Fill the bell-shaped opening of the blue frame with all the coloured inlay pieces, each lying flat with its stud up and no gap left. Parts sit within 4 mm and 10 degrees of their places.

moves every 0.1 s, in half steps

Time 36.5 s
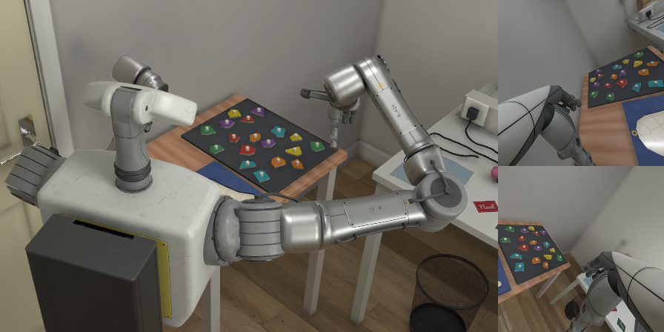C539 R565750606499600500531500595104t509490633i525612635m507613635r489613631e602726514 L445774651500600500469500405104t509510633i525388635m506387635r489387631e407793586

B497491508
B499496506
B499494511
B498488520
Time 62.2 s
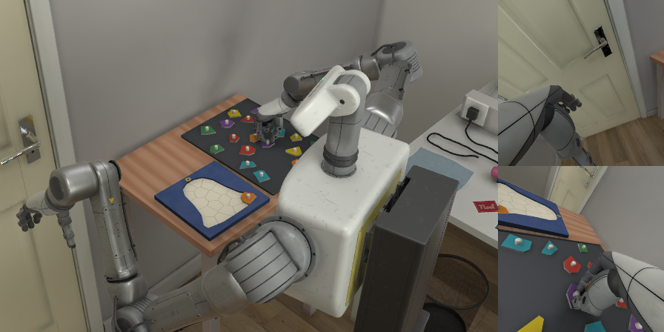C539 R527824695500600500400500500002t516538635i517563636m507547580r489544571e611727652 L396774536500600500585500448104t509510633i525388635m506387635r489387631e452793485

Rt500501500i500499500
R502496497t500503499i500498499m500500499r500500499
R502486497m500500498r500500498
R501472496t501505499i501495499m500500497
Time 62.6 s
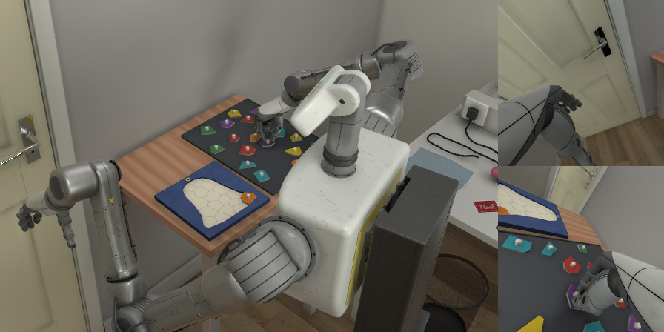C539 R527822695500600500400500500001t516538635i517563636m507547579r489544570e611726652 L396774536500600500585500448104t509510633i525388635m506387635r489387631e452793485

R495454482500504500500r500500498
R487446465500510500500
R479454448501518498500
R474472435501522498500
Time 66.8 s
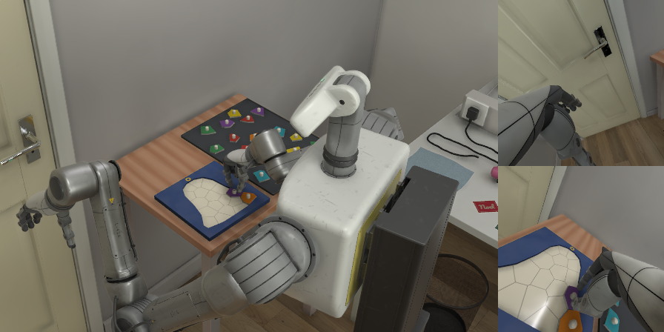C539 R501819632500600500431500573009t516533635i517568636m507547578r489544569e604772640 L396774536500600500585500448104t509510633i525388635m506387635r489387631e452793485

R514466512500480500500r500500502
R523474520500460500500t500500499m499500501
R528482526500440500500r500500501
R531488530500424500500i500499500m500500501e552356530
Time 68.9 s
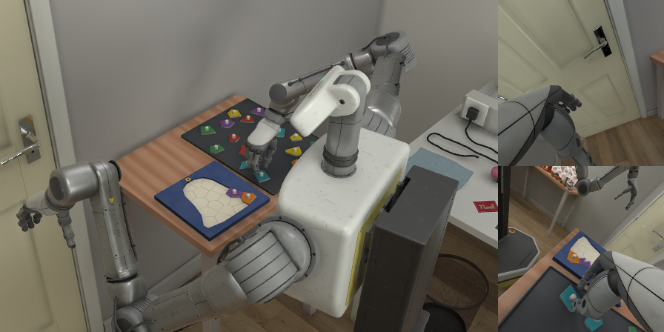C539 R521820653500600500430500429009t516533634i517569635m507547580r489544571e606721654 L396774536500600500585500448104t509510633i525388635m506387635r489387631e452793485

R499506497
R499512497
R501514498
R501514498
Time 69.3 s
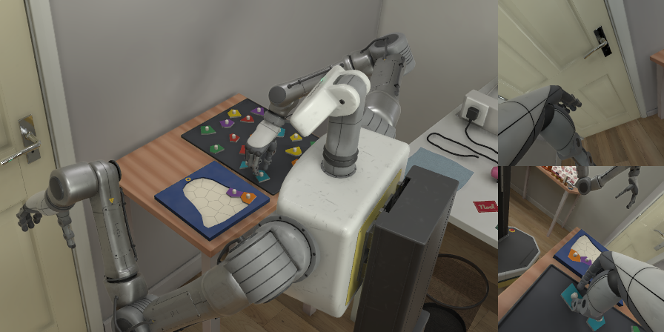C539 R521822653500600500430500429009t516533634i517569635m507547580r489544571e605723654 L396774536500600500585500448104t509510633i525388635m506387635r489387631e452793485

R499510497
R499504497
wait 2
Rt500501500i500499500
Rt501504500i500496500
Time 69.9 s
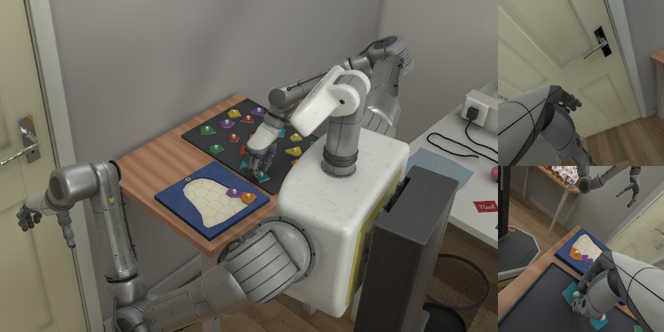C539 R521824654500600500430500429009t516533634i517568635m507547580r489544571e605724654 L396774536500600500585500448104t509510633i525388635m506387635r489387631e452793485

hold
Ri500496500
Rt500503500i500496500
Ri500496500
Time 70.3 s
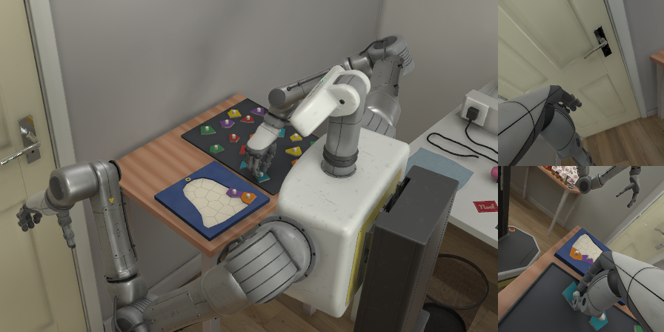C539 R521824654500600500430500429003t516537634i517564635m507547580r489544571e605724654 L396774536500600500585500448104t509510633i525388635m506387635r489387631e452793485

Rt501503500i501495500
Rt500501499i500498499m500500499
Rm500500498r500500499
R502486497t500502499m500500497r500500498
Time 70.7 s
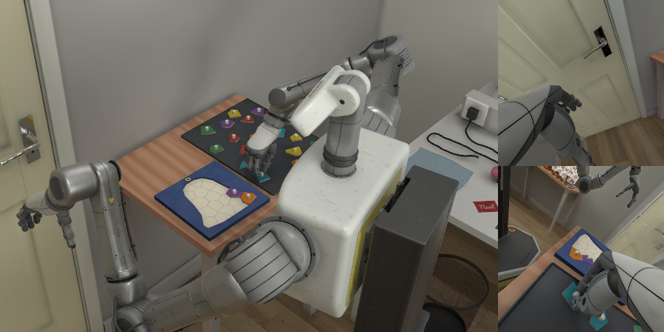C539 R521824654500600500430500429002t516537634i517562635m507547579r489544571e605724654 L396774536500600500585500448104t509510633i525388635m506387635r489387631e452793485

R501474496t500503500i500498500
R496464495500504500500r500500498
R493464493500512500500
R488466489500526500500
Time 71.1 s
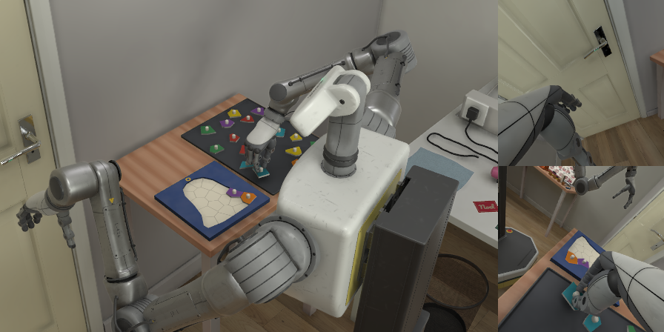C539 R520819653500600500429500430002t516537634i517563636m507547577r489544569e606720654 L396774536500600500585500448104t509510633i525388635m506387635r489387631e452793485

R482472488500538500500t500503499i500497499m500500499
R480480487500548500500
R480486487502554501500
R478488486502556501500
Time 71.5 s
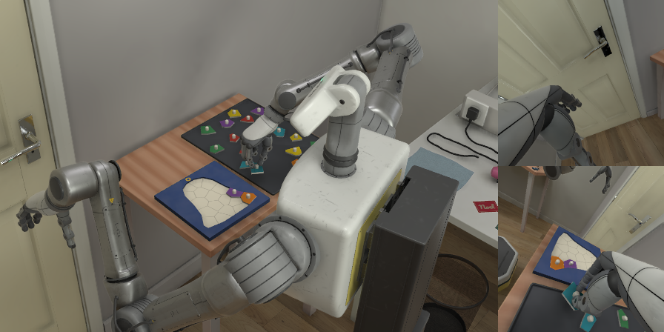C539 R516814651501600500409501458001t516537634i517562636m507547576r489544568e609714652 L396774536500600500585500448104t509510633i525388635m506387635r489387631e452793485

R478490483501556503500
R481492482501554503500
R481494482501554503500
R476498482502566501500
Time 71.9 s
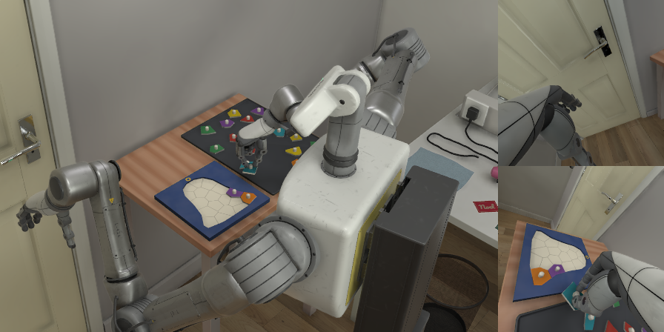C539 R511812648501600500400501495001t516537634i517562636m507547576r489544568e613719651 L396774536500600500585500448104t509510633i525388635m506387635r489387631e452793485

R472498481502582501500
R468496483501590503500
R468496483501590503500
R467498481502590501500
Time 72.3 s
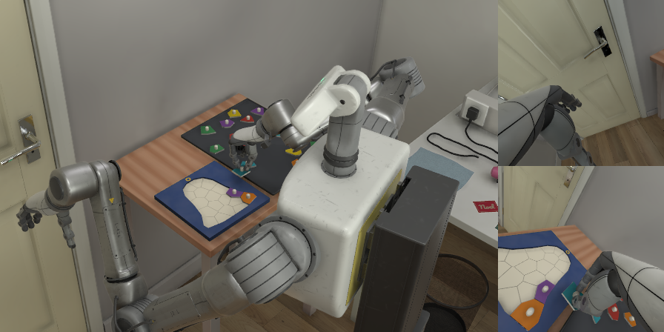C539 R505812645500600499415500553001t516537634i517562636m507547576r489544568e612741650 L396774536500600500585500448104t509510633i525388635m506387635r489387631e452793485

R468500479503590499500
R467500481504590498500
R468502479502588497500
R469504477499584497500e372602468
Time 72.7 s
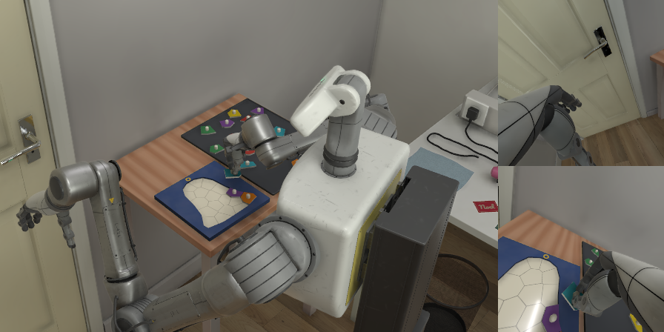C539 R499812642499600500463500593001t516537634i517562636m507547576r489544568e593767646 L396774536500600500585500448104t509510633i525388635m506387635r489387631e452793485

R468506476499578497500e371544491
R468510476501566496500e372448537
R470512480502556497500e377394555
R481516489502542497500e409416536
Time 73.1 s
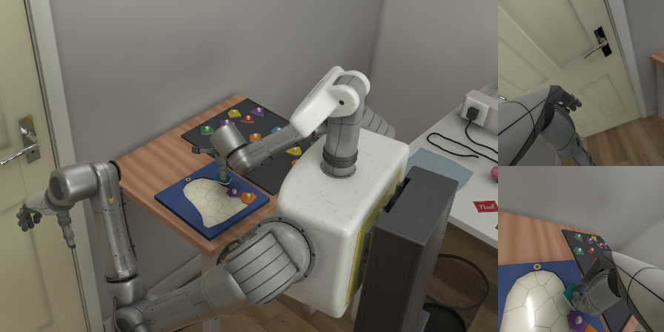C539 R492814638499600500506500600001t516537634i517562636m507547576r489544568e569763650 L396774536500600500585500448104t509510633i525388635m506387635r489387631e452793485

R488522492501528496500e441468509
R494526491498514496500e466498497
R498524496
R501514498
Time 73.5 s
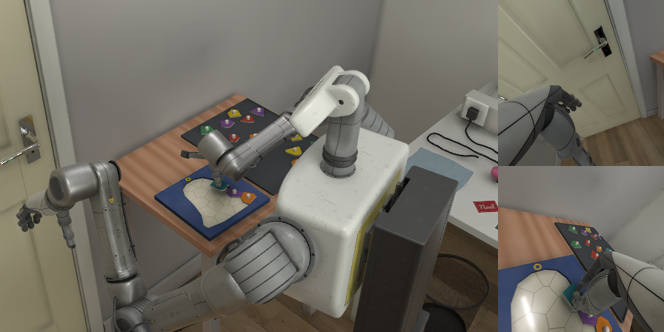C539 R490820637500600500524500597001t516537634i517562636m507547576r489544568e562760651 L396774536500600500585500448104t509510633i525388635m506387635r489387631e452793485

hold
hold
hold
R502500497
R502502497
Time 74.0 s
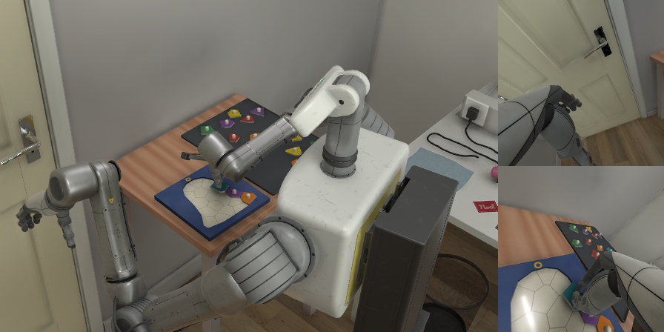C539 R490821636500600500524500597001t516537634i517562636m507547576r489544568e562760650 L396774536500600500585500448104t509510633i525388635m506387635r489387631e452793485

R502506497
R501506498
R503506499
R504504498
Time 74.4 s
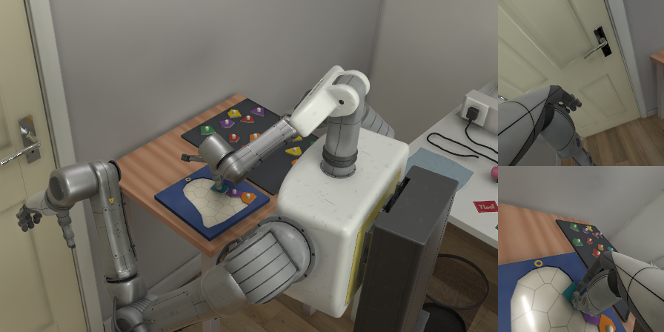C539 R490822636500600500524500597001t516537634i517562636m507547576r489544568e562761650 L396774536500600500585500448104t509510633i525388635m506387635r489387631e452793485

R506502499
R504500498
R503500499
hold
hold
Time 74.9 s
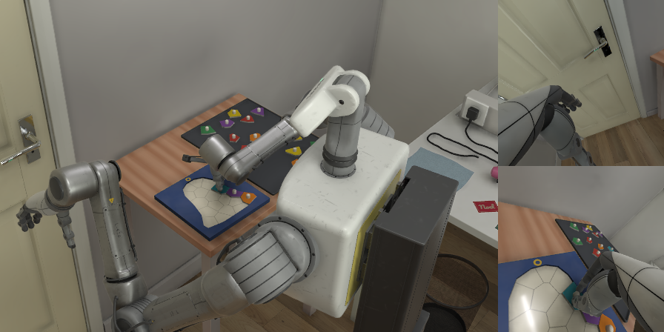C539 R491823637500600500524500597001t516537634i517562636m507547576r489544568e563761650 L396774536500600500585500448104t509510633i525388635m506387635r489387631e452793485

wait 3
R501500498
hold
hold
Rt500501500i500499500
R501498498t500501500i500500501
Rt500499500i500501500
hold
R501498498t500499500i500502499
R501496498t500498500
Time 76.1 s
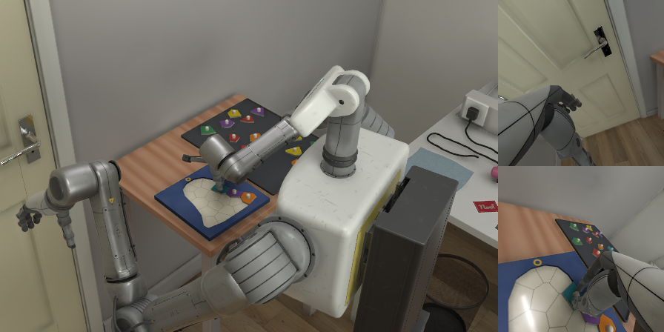C539 R491823637500600500524500597004t516536634i517563635m507547576r489544568e563761650 L396774536500600500585500448104t509510633i525388635m506387635r489387631e452793485

R501484498t499496500i499505500
R499470502i499505500m500500501r500500501e492472512
R496462521t500499500m500500502r500500502e491448521
R492460548m500500502r500500502e500444522
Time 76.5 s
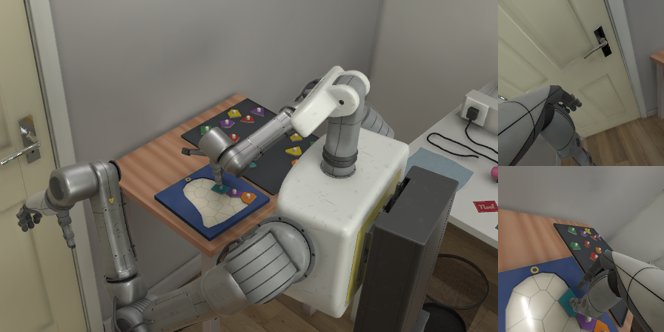C539 R490817640500600500523500597009t516533634i516568635m507547578r489544569e562756652 L396774536500600500585500448104t509510633i525388635m506387635r489387631e452793485

R487472580m500500502r500500502e512452518
R482482606e516458516
R480490621502498501500m499500502e514466512
R479496625502496501500e509474508
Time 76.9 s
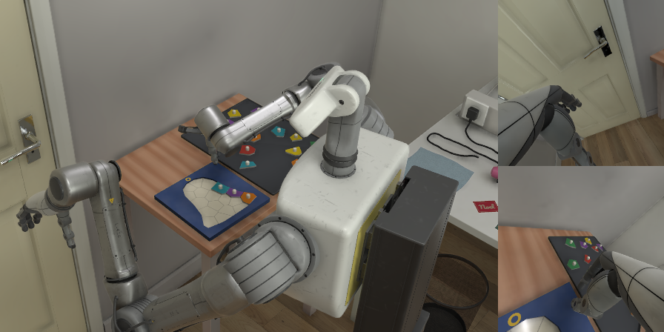C539 R486814662501600500523500597009t516533634i516569635m507547580r489544571e565747656 L396774536500600500585500448104t509510633i525388635m506387635r489387631e452793485

R478496627e501478506
R479496625e492488502
R479496625502498501500e482502498
R479496623502496501500e473504497
